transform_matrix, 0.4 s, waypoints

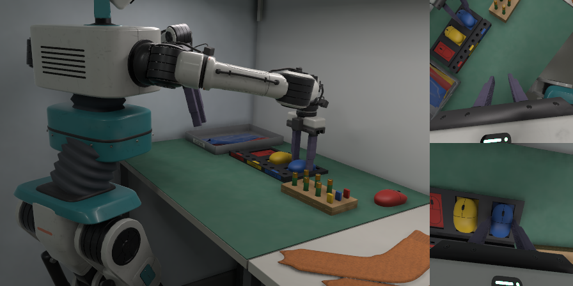R 522 -407 24, 1 1 -100, -42 -91 -1, 57. L 285 -163 177, 8 -25 -97, -94 -34 1, 39. Base. Camera -759 -920 474, 80 53 -27, 56 -83 2
right matrix: 0.906 -0.423 0.005 0.522 -0.423 -0.906 0.005 -0.407 0.003 -0.007 -1.000 0.024; gripper: 0.057
left matrix: 0.327 -0.941 0.083 0.285 -0.908 -0.337 -0.248 -0.163 0.262 0.005 -0.965 0.177; gripper: 0.039
base: 0.000 0.000 0.000

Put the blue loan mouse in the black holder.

right matrix: 0.910 -0.415 0.003 0.522 -0.415 -0.910 0.007 -0.407 0.000 -0.007 -1.000 0.024; gripper: 0.072
left matrix: 0.327 -0.941 0.083 0.286 -0.908 -0.337 -0.248 -0.164 0.262 0.006 -0.965 0.177
